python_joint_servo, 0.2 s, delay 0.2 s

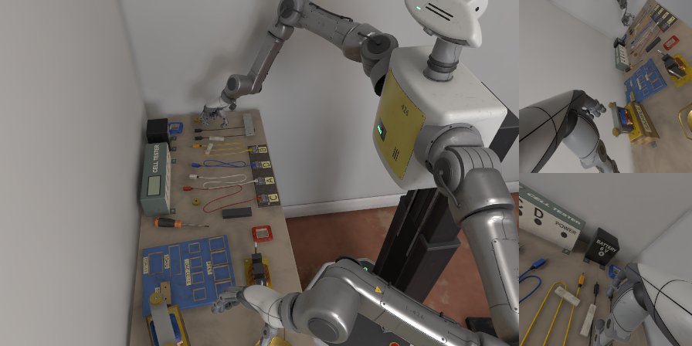R joints 68 79 -126 88 -1 -19 132, 599 -563 79, 0 0 -100, 95 -33 0, 29, tips 14 19 125, 16 82 127, 7 47 76, -10 44 68. L joints 6 77 1 125 75 -53 -31, 579 432 342, 47 18 -86, -50 86 -8, 104, tips 9 10 133, 25 -112 135, 6 -113 135, -11 -113 131. Torso joints 916. Base. Camera 592 756 1109, -10 -70 -71, -99 14 0
right.servo_j([1.183, 1.374, -2.197, 1.528, -0.011, -0.324, 2.303])
right.gripper.move(0.029)
right.move_thumb(0.014, 0.019, 0.125)
right.move_index(0.016, 0.082, 0.127)
right.move_middle(0.007, 0.047, 0.076)
right.move_ring(-0.010, 0.044, 0.068)
left.servo_j([0.097, 1.340, 0.016, 2.188, 1.315, -0.921, -0.537])
left.gripper.move(0.104)
left.move_thumb(0.009, 0.010, 0.133)
left.move_index(0.025, -0.112, 0.135)
left.move_middle(0.006, -0.113, 0.135)
left.move_ring(-0.011, -0.113, 0.131)
torso.move(0.916)
base.move(0.000, 0.000, 0.000)

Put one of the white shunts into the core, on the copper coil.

right.servo_j([1.199, 1.375, -2.213, 1.532, 0.001, -0.320, 2.297])
right.gripper.move(0.025)
right.move_thumb(0.015, 0.022, 0.122)
right.move_index(0.017, 0.078, 0.124)
right.move_middle(0.007, 0.047, 0.081)
right.move_ring(-0.011, 0.044, 0.071)
left.servo_j([0.097, 1.341, 0.018, 2.187, 1.319, -0.922, -0.538])
torso.move(0.915)
